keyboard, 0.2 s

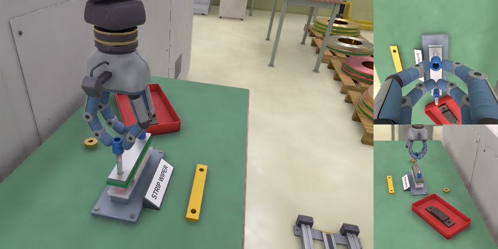R -92 287 408, -1 100 0, -98 -1 19, 14, tips 19 -14 147, 18 16 146, -18 8 144, -18 -8 144. Base. Camera 433, 3 54 84, 100 -6 0

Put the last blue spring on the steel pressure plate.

> d1 f8 x14
